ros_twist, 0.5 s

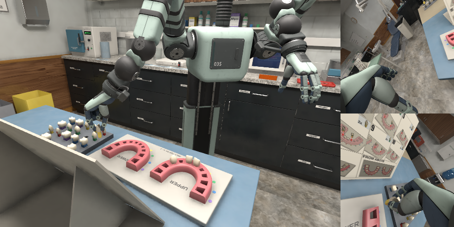R 362 -512 115, 1 0 -100, -13 -99 0, 2, tips 13 29 104, 13 50 105, 6 38 53, -9 36 47. L 472 45 230, 0 0 -100, -100 0 0, 81, tips 13 10 103, 18 -89 104, 3 -89 105, -11 -90 102. Base. Camera 933 -408 395, -90 19 -39, 20 98 2

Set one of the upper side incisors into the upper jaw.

right_twist: {linear: {x: 0.044, y: 0.102, z: 0.001}, angular: {x: 0.00, y: 0.00, z: -0.71}}
right_gripper: {position: 0.000}
right_thumb: {thumb_x: 0.000, thumb_y: 0.000, thumb_z: 0.000}
right_index: {index_x: 0.000, index_y: 0.000, index_z: 0.000}
right_middle: {middle_x: 0.000, middle_y: 0.000, middle_z: 0.000}
right_ring: {ring_x: 0.000, ring_y: 0.000, ring_z: 0.000}
left_twist: {linear: {x: 0.000, y: 0.000, z: 0.000}, angular: {x: 0.00, y: 0.00, z: 0.00}}
left_gripper: {position: 0.081}
left_thumb: {thumb_x: 0.000, thumb_y: 0.000, thumb_z: 0.000}
left_index: {index_x: 0.000, index_y: 0.000, index_z: 0.000}
left_middle: {middle_x: 0.000, middle_y: 0.000, middle_z: 0.000}
left_ring: {ring_x: 0.000, ring_y: 0.000, ring_z: 0.000}
cmd_vel: {linear: {x: 0.000, y: 0.000}, angular: {z: 0.000}}
